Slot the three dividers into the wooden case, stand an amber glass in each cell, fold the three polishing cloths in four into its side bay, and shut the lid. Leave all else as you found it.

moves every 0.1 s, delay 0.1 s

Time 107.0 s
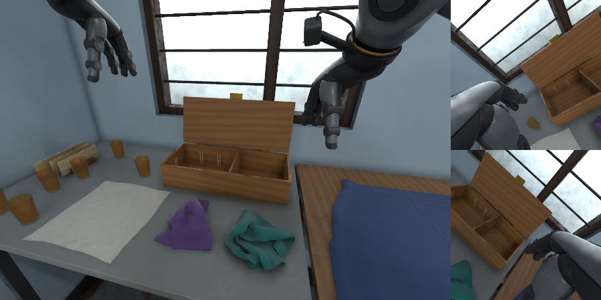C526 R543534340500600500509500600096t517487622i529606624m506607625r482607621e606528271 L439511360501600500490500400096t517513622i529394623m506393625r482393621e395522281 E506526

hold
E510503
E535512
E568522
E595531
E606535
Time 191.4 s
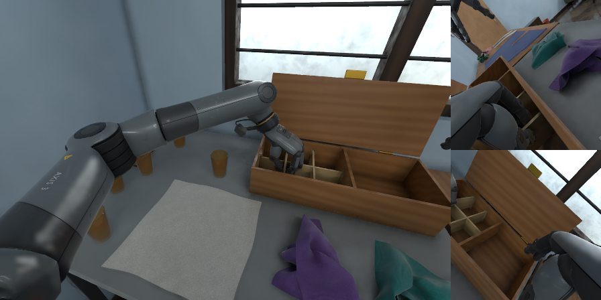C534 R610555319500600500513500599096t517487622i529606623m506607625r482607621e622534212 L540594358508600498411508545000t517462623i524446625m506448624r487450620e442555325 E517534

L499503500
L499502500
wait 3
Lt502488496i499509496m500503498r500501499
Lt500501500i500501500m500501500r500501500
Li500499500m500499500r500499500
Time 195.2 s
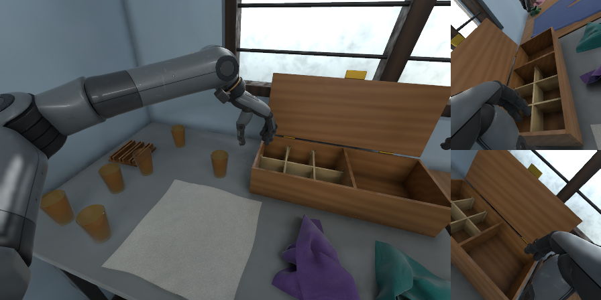C534 R610555319500600500513500599096t517487622i529606623m506607625r482607621e622534212 L514572367500600500402500478054t517488624i527418625m506418624r484418621e416538315 E517534

L466496512500487500500t500503500i500497500m500497500r500497500
L470496511500488501500t500508500i501492500m500492500r499492500
L474496509500490501500t500504500i500497500m500497500r500497500
L479497507500493500500t500508500i501492500m500492500r499492500
L486499505500496500500t500508500i501492500m500492500r499492500
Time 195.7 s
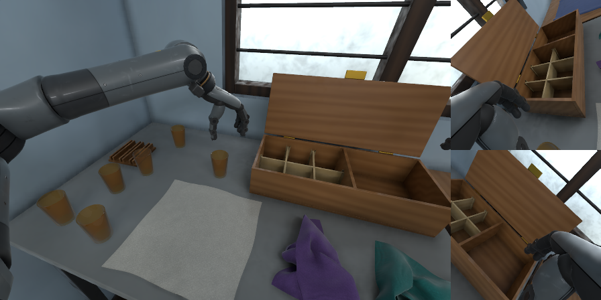C534 R610555319500600500513500599096t517487622i529606623m506607625r482607621e622534212 L498570373500600500409500458069t516496624i527410625m506410624r484410621e406537309 E517534

L494500502
hold
hold
hold
hold
hold
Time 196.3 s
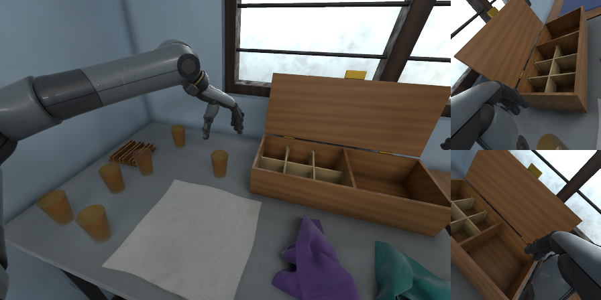C534 R610555319500600500513500599096t517487622i529606623m506607625r482607621e622534212 L496570373500600500410500457083t516503624i528404625m506404624r483403621e406537308 E517534

Lt501501500i500498500m500499500r500501500
Lt501504499i500495499m500496500r501517498
Lt500508498i501493499m500493500r504545482
Lt500509498i501493499m500491500r504553458
Li501495499m500493500r502536451
hold
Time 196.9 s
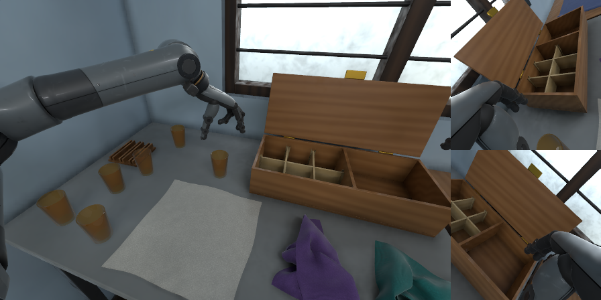C534 R610555319500600500513500599096t517487622i529606623m506607625r482607621e622534212 L496570373500600500410500457096t517512622i529394624m506394625r487459583e406537308 E517534

hold
Lr500500495
Lt500498501i500502501m500502500
L499503501500502500500t500496501r500500498
L497507501500504500500t500498501
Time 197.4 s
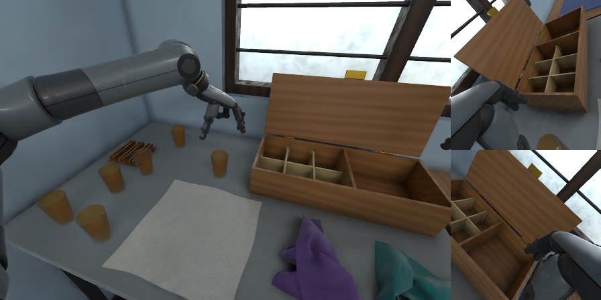C534 R610555319500600500513500599096t517487622i529606623m506607625r482607621e622534212 L496570373500600500409500459096t517511622i529395624m506394625r487460567e406538309 E517534

L496510502500507500500t500496501i500505501m500505500
L496511502500509500500t500494501i499507501m500505500
L497513501500509500500t500492501m500505500
L497515501500508500500t500494500i500504500m500505500
L497518501500506500500t500496500i500503500m500505500e500504501
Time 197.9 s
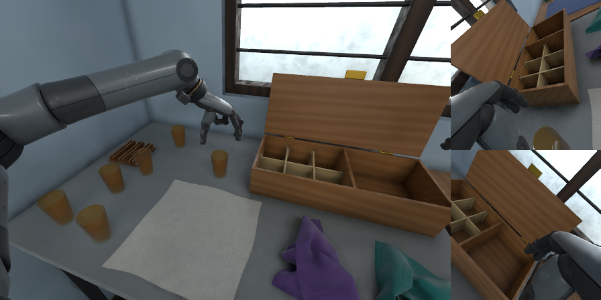C534 R610555319500600500513500599096t517487622i529606623m506607625r482607621e622534212 L494577374500600500404500473084t517502624i528403625m506401625r487460566e406541309 E517534

L498521501500504500500i500503500m500505500e500504501
L498522500t500494501e499506501
L499521500t500499500i500500499e498506500
L500517500t500501500i500500499
L500513499
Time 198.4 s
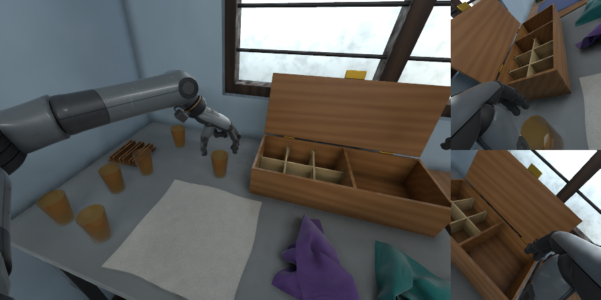C534 R610555319500600500513500599096t517487622i529606623m506607625r482607621e622534212 L494588375500600500403500476077t517499624i528406624m506406625r487460566e405544310 E517534

L500510499
L500507500
L500504500
hold
hold
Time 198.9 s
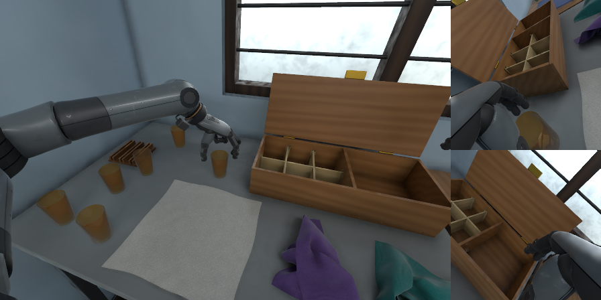C534 R610555319500600500513500599096t517487622i529606623m506607625r482607621e622534212 L494592375500600500403500476078t517501624i528406624m506406625r487460566e405545310 E517534

Lt500499500i500505501m500503500
Lt500496500i499507501m500505500
Lm500505500
Lt500497500i500504500m500505500
Lt500497500i500503500m500505500
Lt500497500i500503500m500505500
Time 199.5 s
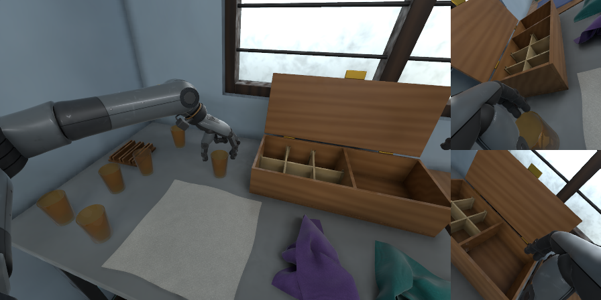C534 R610555319500600500513500599096t517487622i529606623m506607625r482607621e622534212 L494591375500600500403500476067t517496624i527414625m506413625r487460566e405545310 E517534

Lt500497500i500504500m500505500
Lt500497500i500504500m500505500
Lt500497500i500504500m500505500
Lt499496500i500504500m500505500
Li500505500m500505500
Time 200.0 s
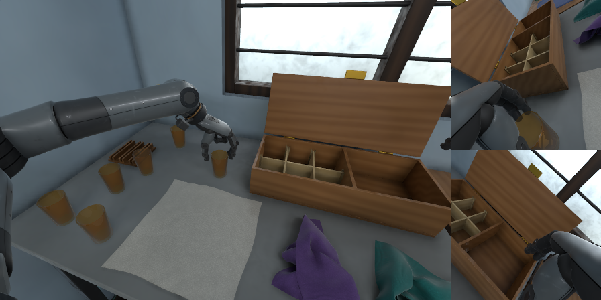C534 R610555319500600500513500599096t517487622i529606623m506607625r482607621e622534212 L494591375500600500403500476056t517492624i527419625m506420625r487460566e405545310 E517534

Lt500496500i500505500m500505500
Lt500496500i499506500m500505500
Lt500501500i500501500m500505500
Lt500497499i500502499m500501499
Lt501490499i500505499m500503499r500500498
Lt501483498i499507498m500505498r500500497
Lt501483499i499508499m500506499
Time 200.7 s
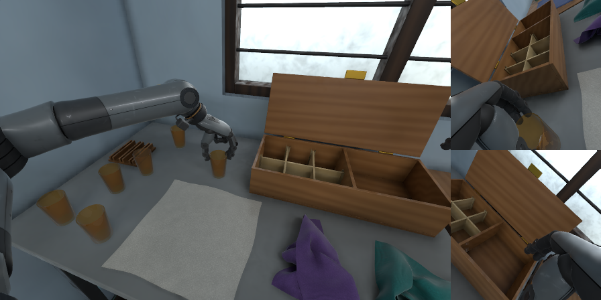C534 R610555319500600500513500599096t517487622i529606623m506607625r482607621e622534212 L493592375500600500403500476048t517489623i526424625m506425624r487460565e405545310 E517534

Lt501483498i499510499m500509498r500500497
Lr500500497
hold
Lr500500497
hold
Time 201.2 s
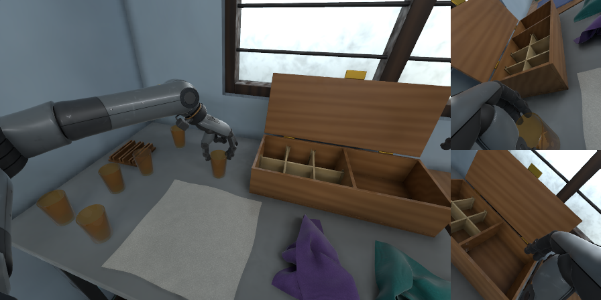C534 R610555319500600500513500599096t517487622i529606623m506607625r482607621e622534212 L494592375500600500403500476047t516489623i526424625m506426624r487460561e405545310 E517534

L500499500
L500494500m500508498r500499498
L500487500
L500481500
L500476500r500499499
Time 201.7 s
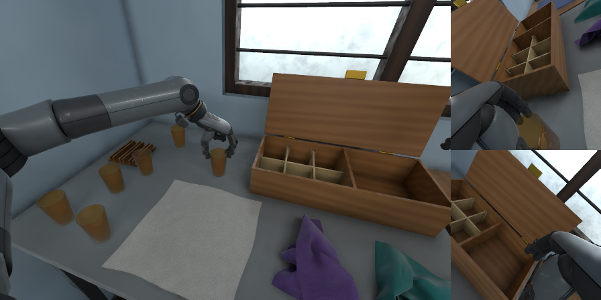C534 R610555319500600500513500599096t517487622i529606623m506607625r482607621e622534212 L493588375500600500403500476047t516489623i526425625m506426624r487459558e405543310 E517534

L500469500
L501466500
L505465501e509487503
L511467501
L521474503500501500500
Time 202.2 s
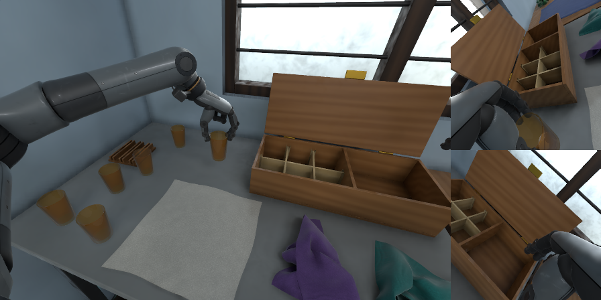C534 R610555319500600500513500599096t517487622i529606623m506607625r482607621e622534212 L495570375500600500403500476047t516489623i526425625m506426624r487458557e409538311 E517534

L531483504500502500500
L540490506500502500500
L545493507500502500500
L547495506500502500500e541496515
L546495506501502500500e541495511
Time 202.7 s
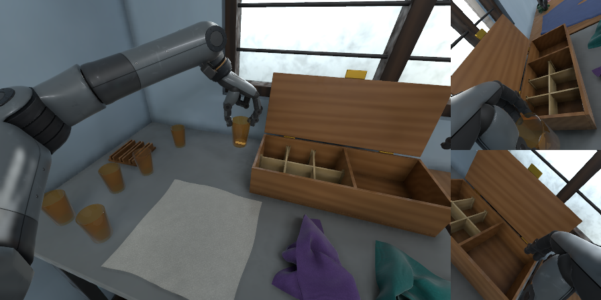C534 R610555319500600500513500599096t517487622i529606623m506607625r482607621e622534212 L515563378500600499402500480047t516489623i526425625m506426624r487458557e428536320 E517534

L546495506e543497509
L546496505501502500500e545498506
L544497504e545498503
L542498502501502499500e543498500
L537501499
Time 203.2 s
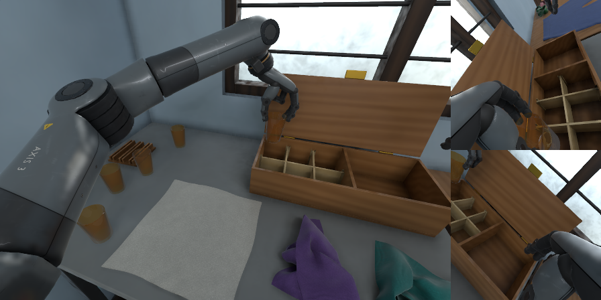C534 R610555319500600500513500599096t517487622i529606623m506607625r482607621e622534212 L540561380500600499401499483047t516489623i526425625m506426624r487458557e453535323 E517534

L532503497500501500500
L526505496500501500500
L522505495501501500500
L517504495
L513502496
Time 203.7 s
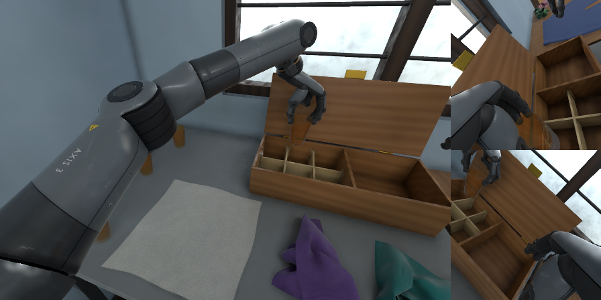C534 R610555319500600500513500599096t517487622i529606623m506607625r482607621e622534212 L556564378499600499401499485047t516489623i526425625m506426624r487458557e467536321 E517534

L507501498
hold
L500500501500501499500
hold
L500499499500500500500
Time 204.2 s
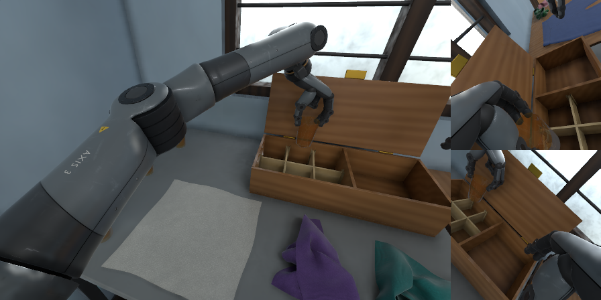C534 R610555319500600500513500599096t517487622i529606623m506607625r482607621e622534212 L559564378500600500401500486047t516489623i526425625m506426624r487458557e469536320 E517534

L500499499
L499500500
L499507499
L499515498
L499520498
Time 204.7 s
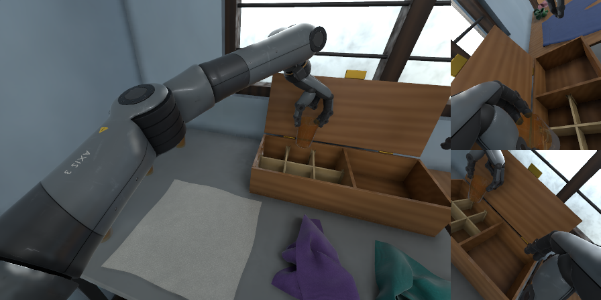C534 R610555319500600500513500599096t517487622i529606623m506607625r482607621e622534212 L559567378500600500401500486047t516489623i526425625m506426624r487458557e467538321 E517534

L499522498e491507504
L499523498e491506503
L499523498
L500522498
L500520499
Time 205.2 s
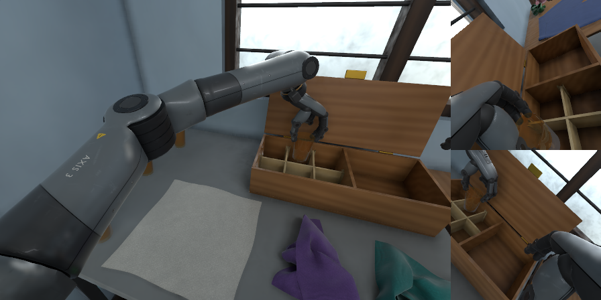C534 R610555319500600500513500599096t517487622i529606623m506607625r482607621e622534212 L558579377500600500401500486047t516489623i526425625m506426624r487458557e463543323 E517534

L499517500
L499514500
L500511500
L500508500
L500505500
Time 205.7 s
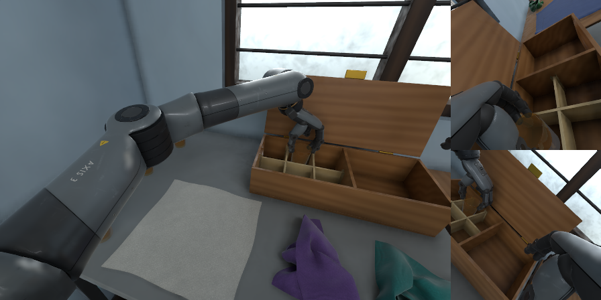C534 R610555319500600500513500599096t517487622i529606623m506607625r482607621e622534212 L558588377500600500401500486047t516489623i526425625m506426624r487458557e462547324 E517534

L500503500
L500502499
L500502499
L499501500
hold
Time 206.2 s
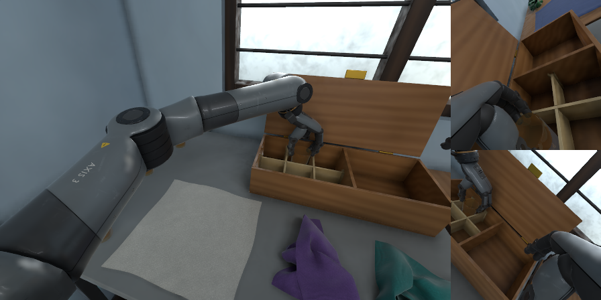C534 R610555319500600500513500599096t517487622i529606623m506607625r482607621e622534212 L558589377500600500401500486047t516489623i526425625m506426624r487458557e461547324 E517534

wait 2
Lt501491499i500505499m500504499
Lt501500500i500501500m500501500
Lt500501500i500499500m500499500
Lt500501500i500498500m500498500
Lt500501500i500497500m500497500
Lt500502500i500497500m500497500
Lt500503500i501493500m500493500r500501503
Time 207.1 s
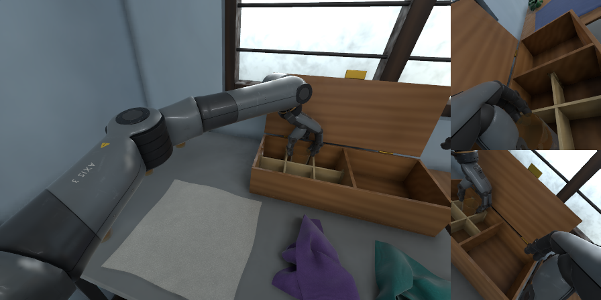C534 R610555319500600500513500599096t517487622i529606623m506607625r482607621e622534212 L558589377500600500401500486053t517491623i526422625m506423625r487458557e461547324 E517534

Lt500502500i501495500r500501505
Lt500499500r500501505
Lt500497500r500501506
hold
L498500499r500500503
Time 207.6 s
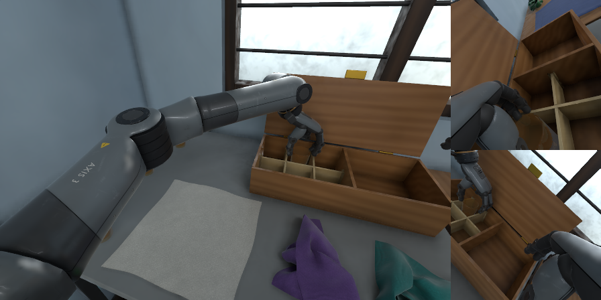C534 R610555319500600500513500599096t517487622i529606623m506607625r482607621e622534212 L558589377500600500401500486059t517492623i527417625m506417625r487460564e461547324 E517534

Lr500500502
L498500500
hold
hold
hold
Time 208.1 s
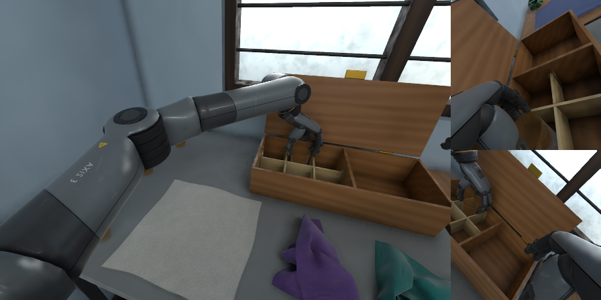C534 R610555319500600500513500599096t517487622i529606623m506607625r482607621e622534212 L557589377500600500401500486058t517491623i527417625m506417625r487460567e460547324 E517534

L500498500
L500496500
L500493500
L500492500
L500490499
L500489499
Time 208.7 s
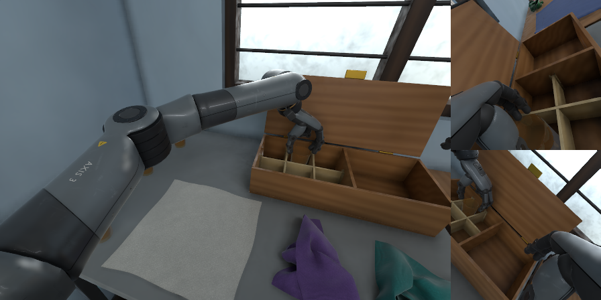C534 R610555319500600500513500599096t517487622i529606623m506607625r482607621e622534212 L557586377500600500401500486058t517491623i527417625m506417625r487460567e461546324 E517534

L499488499
L499488499
L500489499e500492498
L500491499
hold
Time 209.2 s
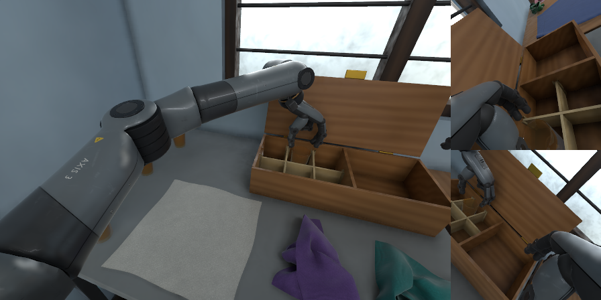C534 R610555319500600500513500599096t517487622i529606623m506607625r482607621e622534212 L557580376500600500401500486058t517491623i527417625m506417625r487460567e461542323 E517534

hold
L500500500
hold
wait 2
L489495500500498500500i500499500m500499500
L477491500500495500500t500501500i500498500m500498500
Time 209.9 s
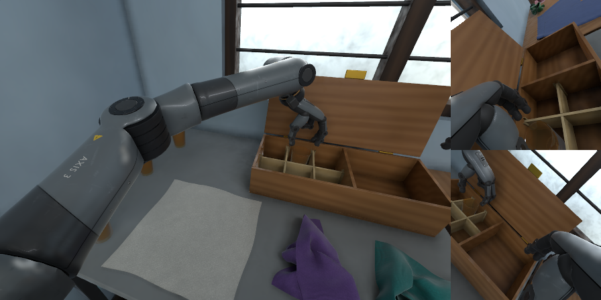C534 R610555319500600500513500599096t517487622i529606623m506607625r482607621e621534212 L555579376500600500401500485058t517491623i527416625m506417625r487460567e459542324 E517534

L468488501500493500500m500498500
L465488502500492500500t500502500i500498500m500497500
L462489506499490500500t500503500i500498500e465490497
L460491509499490500500i500498500m500498500
L459492511500490500500t500503500i500497500m500497500
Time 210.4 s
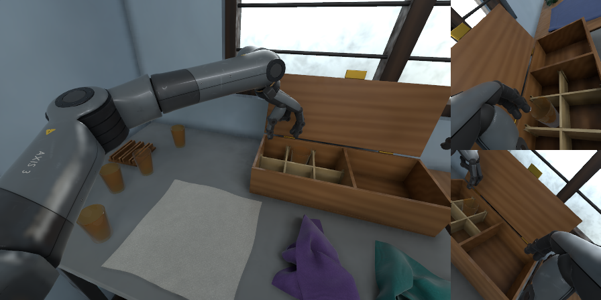C534 R610555319500600500513500599096t517487622i529606623m506607625r482607621e622534212 L536573378500600500405500469063t517493623i527413625m506413625r487460567e439538323 E517534

L457494514500490500500
L456496516499490500500t500503500i500497500m500497500
L457497517499490500500m500498500e474497491
L457498518500489501500t500504500i500497500m500497500e477495491
L458498518500489501500e479498491
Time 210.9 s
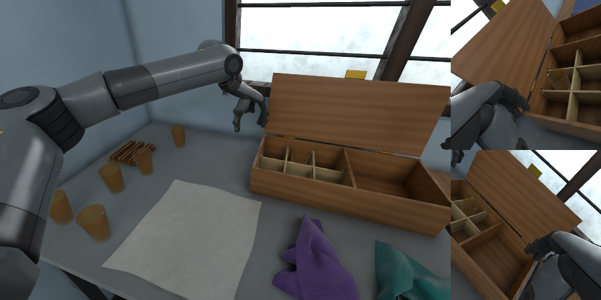C534 R610555319500600500513500599096t517487622i529606623m506607625r482607621e622534212 L512571387500600500413500450071t516497623i528410625m506410625r487460567e424537318 E517534

L458499518500490500500t500504500i500497500m500496500e481500492
L458500519500491500500e483500492
L460502519500492501500i500498500m500498500e487499493
L462504519500492501500
L464505520500493500500
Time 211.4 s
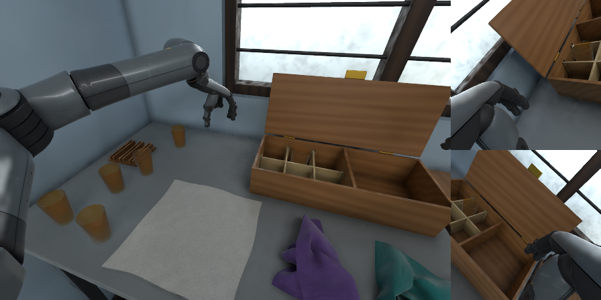C534 R610555319500600500513500599096t517487622i529606623m506607625r482607621e622534212 L489571398500600500423500436078t516501623i528406625m506406625r487460567e415537314 E517534

L464506520500493500500
L463506520500493500500
L464506520500493500500
L465506520501493500500
L465507520501493501500
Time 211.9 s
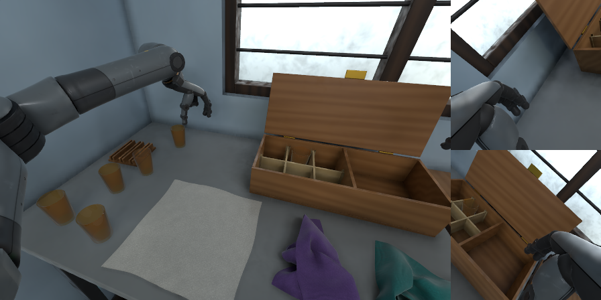C534 R610555319500600500513500599096t517487622i529606623m506607625r482607621e622534212 L469575409501600500433500426078t516501623i528406625m506406625r487460567e412540313 E517534

L466508519500493501500e501501500
L469510517500493500500
L476513513500495500500
L482518510500497501500
L489520507
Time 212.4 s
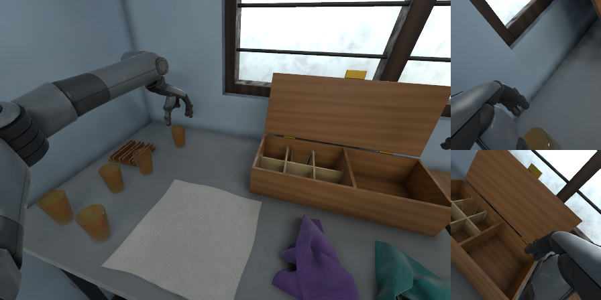C534 R610555319500600500513500599096t517487622i529606623m506607625r482607621e622534212 L454582417500600499441499420078t516501623i528406625m506406625r487460567e413542314 E517534

L494520503
L498517500
L499514500
L500511500
L500508500
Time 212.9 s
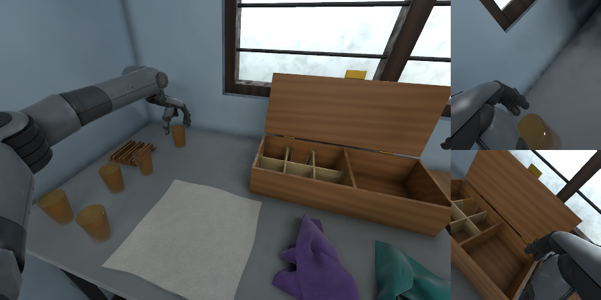C534 R610555319500600500513500599096t517487622i529606623m506607625r482607621e622534212 L453591418500600500441499419078t516501623i528406625m506406625r487460567e412546314 E517534

hold
hold
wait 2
Lt500496500i500501500m500503500
L500500500t500494500i500503500m500505500
Lm500505500
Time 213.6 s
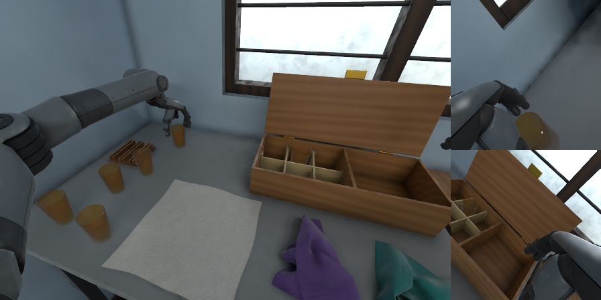C534 R610555319500600500513500599096t517487622i529606623m506607625r482607621e622534212 L453591418500600500441500419074t516498623i528407625m506408625r487460567e412546314 E517534

Lt500494500i500503500m500505500
Lt500494500i500503500m500505500
Li500503500m500505500
Lt500495500i500503500m500505500
Lt500495500i500503500m500505500
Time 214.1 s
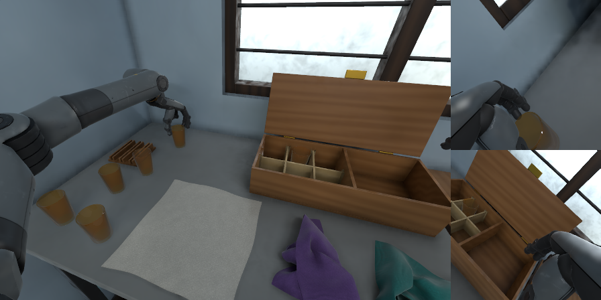C534 R610555319500600500513500599096t517487622i529606623m506607625r482607621e622534212 L453591418500600500441500419060t516490623i527412625m506416625r487460567e412546314 E517534

Li500503500m500505500
Lt500496500i500504500m500505500
Lt500496500m500505500
Lt500501500i500504500m500505500
Li500504500m500499500
Li500504500m500499500
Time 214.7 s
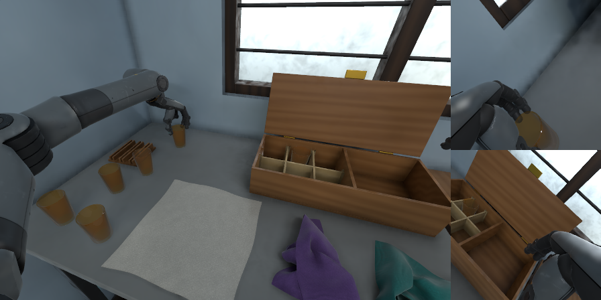C534 R610555319500600500513500599096t517487622i529606623m506607625r482607621e622534212 L453591418500600500441500419051t516488623i527418625m506422625r487460567e412546314 E517534

Li500505500
Li500505500
Lt500497500i500501499m500502499
Lt501490500i500503500m500505499r500500498
Lt501484498i500505499m500507498r500500497
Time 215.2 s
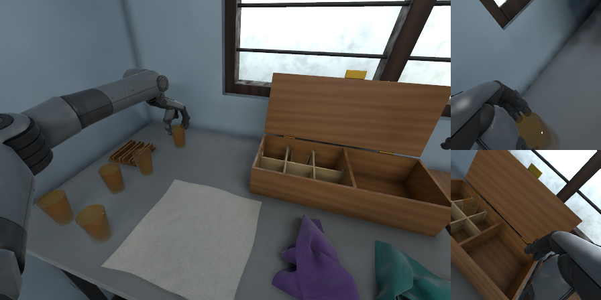C534 R610555319500600500513500599096t517487622i529606623m506607625r482607621e622534212 L453591418500600500441499419049t516487624i526421625m506422624r487460566e412546314 E517534

Lt501483498i499508499m500507498
Lt501484498i499510499m500509499r500500497
Lr500500497
Lr500500497
Lt501484498m500508498r500500497
hold
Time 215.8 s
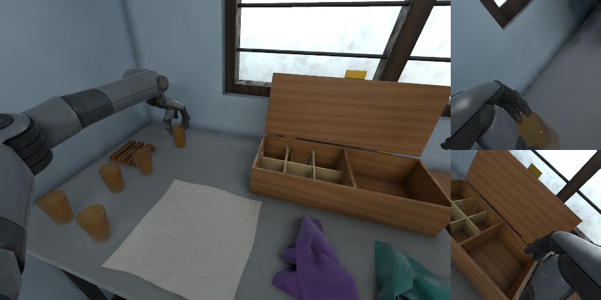C534 R610555319500600500513500599096t517487622i529606623m506607625r482607621e622534212 L453591418500600500441500419047t516486624i526422625m506423625r487460561e412546314 E517534

L500499500r500499497
L500494500
L500487500
L500480499r500499499
L500474499
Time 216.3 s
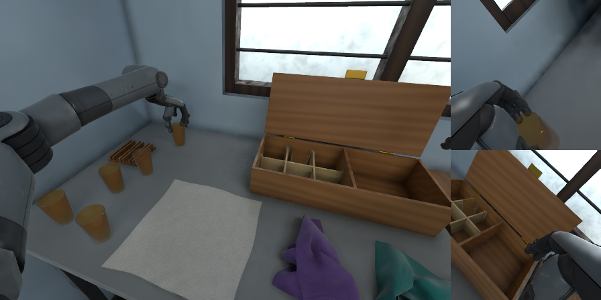C534 R610555319500600500513500599096t517487622i529606623m506607625r482607621e622534212 L453587418500600500441499419047t516486624i526422625m506423625r487459558e412544314 E517534

L501468500e505488499
L502465500e508485501
L505464497
L512467493500499500500
L521475488500498500500
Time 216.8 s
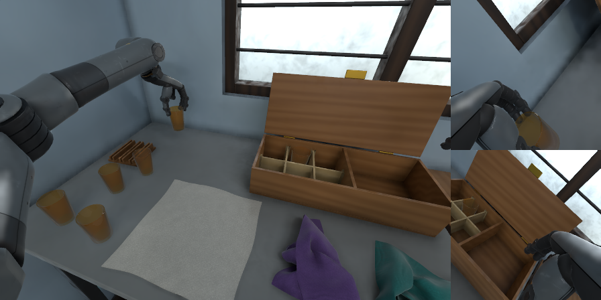C534 R610555319500600500513500599096t517487622i529606623m506607625r482607621e622534212 L455569417500600500441500419047t516486624i526422625m506423625r487458557e415538314 E517534

L529483483500497500500
L536489479500497500500
L541493477500497500500e497492495
L543495476500497499500e500492498
L542495476500497499500e502493499
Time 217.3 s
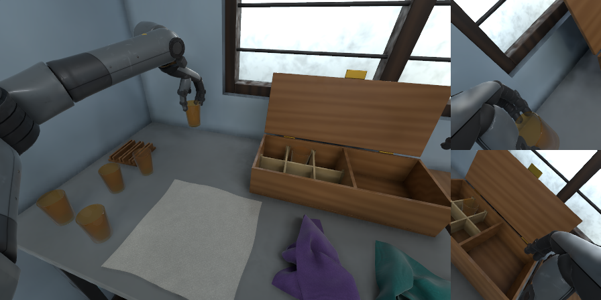C534 R610555319500600500513500599096t517487622i529606623m506607625r482607621e622534212 L475563405500600500446500416047t516486624i526422625m506423625r487458557e413534312 E517534

L542495476500497500500
L542495476500497500500
L543495476500497500500
L543496477499498500500
L544497480500497500500e519494507
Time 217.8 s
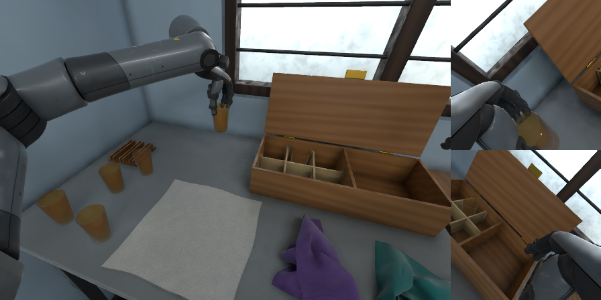C534 R610555319500600500513500599096t517487622i529606623m506607625r482607621e622534212 L499560392500600500451499413047t516486624i526422625m506423625r487458557e419531314 E517534

L545498482500497500500e523492507
L545499483500497500500
L546499484500497500500
L546500485500497499500
L546500485500497499500e534495506
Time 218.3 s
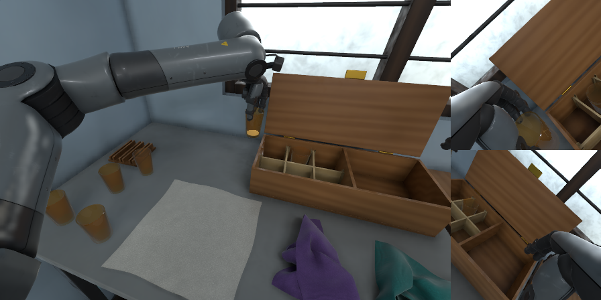C534 R610555319500600500513500599096t517487622i529606623m506607625r482607621e622534212 L524560383500600499457499410047t516486624i526422625m506423625r487458557e434528319 E517534

L546500485501497500500e537494504
L546500485501497500500e539497503
L546500485500497500500e540497500
L546500485500497500500e541497497
L544500486501497500500e541499495
